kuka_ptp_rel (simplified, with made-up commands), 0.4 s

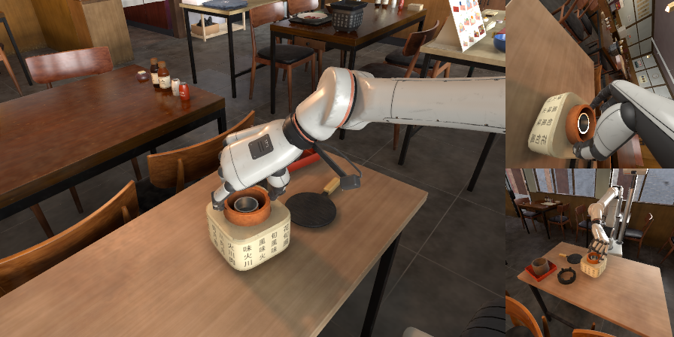R joints 17 -20 125 24 48 -107, 532 -58 130, 34 -30 -89, 67 74 0, 60, tips 22 11 177, 22 122 178, 9 63 90, -14 60 80, -31 60 72. Torso joints 306. Camera 217 389 585, 46 -68 -57, -84 -54 -3

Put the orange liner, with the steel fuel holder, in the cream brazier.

PTP_REL {A1 -0.12, A2 0.48, A3 1.24, A4 1.63, A5 -1.70, A6 -0.98}
GRIP(45.3)
SET_thumb({thumb_x 0.0, thumb_y -3.0, thumb_z 1.0})
SET_index({index_x -1.4, index_y 5.7, index_z 1.1})
SET_middle({middle_x 0.0, middle_y 1.0, middle_z -0.9})
SET_ring({ring_x 0.0, ring_y 1.4, ring_z -1.1})
